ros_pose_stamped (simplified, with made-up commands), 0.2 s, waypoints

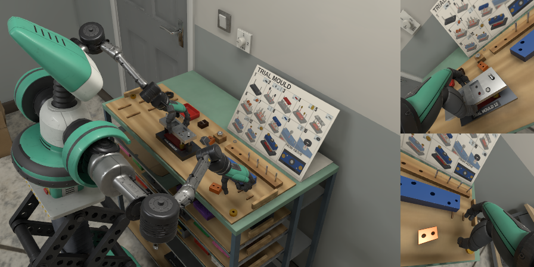R 443 -378 67, 0 0 -100, 94 -35 0, 53, tips 15 13 124, 24 81 125, 6 81 125, -10 40 66, -22 39 60. L 469 -1 98, 0 1 -100, -100 1 0, 52, tips 15 -11 125, 24 -78 126, 6 -79 125, -10 -43 56, -22 -42 51. Base. Camera -306 -1141 1121, 49 63 -61, 79 -61 0
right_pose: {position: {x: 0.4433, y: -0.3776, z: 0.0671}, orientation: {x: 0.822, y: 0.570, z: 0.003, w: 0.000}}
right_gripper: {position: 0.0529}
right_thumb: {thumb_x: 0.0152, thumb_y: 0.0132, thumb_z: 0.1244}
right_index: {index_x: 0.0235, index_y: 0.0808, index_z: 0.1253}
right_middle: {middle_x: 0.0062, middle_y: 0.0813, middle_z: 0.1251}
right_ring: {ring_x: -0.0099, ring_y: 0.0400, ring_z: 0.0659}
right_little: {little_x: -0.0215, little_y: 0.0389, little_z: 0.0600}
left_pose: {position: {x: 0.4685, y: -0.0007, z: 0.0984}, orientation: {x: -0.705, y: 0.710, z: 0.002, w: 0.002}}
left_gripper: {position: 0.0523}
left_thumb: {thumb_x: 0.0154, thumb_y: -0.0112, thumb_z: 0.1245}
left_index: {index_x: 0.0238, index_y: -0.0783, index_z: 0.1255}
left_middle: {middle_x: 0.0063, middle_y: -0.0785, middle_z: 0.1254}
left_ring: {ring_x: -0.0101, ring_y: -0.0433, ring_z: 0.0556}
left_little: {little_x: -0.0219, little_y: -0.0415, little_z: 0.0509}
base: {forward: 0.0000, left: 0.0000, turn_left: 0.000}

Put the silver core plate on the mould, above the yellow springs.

right_pose: {position: {x: 0.4432, y: -0.3776, z: 0.0673}, orientation: {x: 0.822, y: 0.570, z: 0.003, w: 0.000}}
right_gripper: {position: 0.0530}
right_thumb: {thumb_x: 0.0151, thumb_y: 0.0135, thumb_z: 0.1243}
right_index: {index_x: 0.0235, index_y: 0.0807, index_z: 0.1253}
right_middle: {middle_x: 0.0063, middle_y: 0.0814, middle_z: 0.1251}
right_ring: {ring_x: -0.0099, ring_y: 0.0400, ring_z: 0.0657}
right_little: {little_x: -0.0213, little_y: 0.0390, little_z: 0.0601}
left_pose: {position: {x: 0.4688, y: -0.0009, z: 0.0936}, orientation: {x: -0.705, y: 0.709, z: 0.001, w: 0.002}}
left_gripper: {position: 0.0373}
left_thumb: {thumb_x: 0.0172, thumb_y: -0.0384, thumb_z: 0.1195}
left_index: {index_x: 0.0226, index_y: -0.0642, index_z: 0.1234}
left_middle: {middle_x: 0.0063, middle_y: -0.0644, middle_z: 0.1222}
left_ring: {ring_x: -0.0103, ring_y: -0.0436, ring_z: 0.0553}
left_little: {little_x: -0.0215, little_y: -0.0415, little_z: 0.0509}
